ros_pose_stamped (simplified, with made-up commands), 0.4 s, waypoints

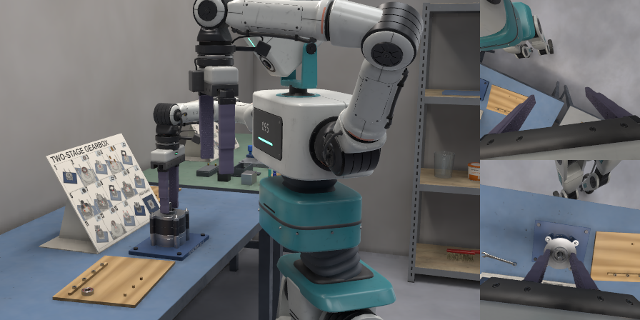R 315 -344 968, 0 0 -100, 57 82 0, 50. L 337 284 1225, 0 0 -100, 0 100 0, 128. Base. Camera 610 1371 1450, -27 -94 -20, -96 28 0
right_pose: {position: {x: 0.3149, y: -0.3440, z: 0.9685}, orientation: {x: -0.299, y: -0.954, z: -0.001, w: 0.001}}
right_gripper: {position: 0.0504}
left_pose: {position: {x: 0.3368, y: 0.2841, z: 1.2250}, orientation: {x: 0.000, y: 1.000, z: 0.000, w: 0.000}}
left_gripper: {position: 0.1280}
base: {forward: 0.0000, left: 0.0000, turn_left: 0.000}

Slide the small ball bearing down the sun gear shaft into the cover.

right_pose: {position: {x: 0.3371, y: -0.3161, z: 1.0103}, orientation: {x: -0.298, y: -0.954, z: 0.000, w: -0.004}}
left_pose: {position: {x: 0.3365, y: 0.2844, z: 1.2249}, orientation: {x: 0.000, y: 1.000, z: 0.000, w: 0.000}}
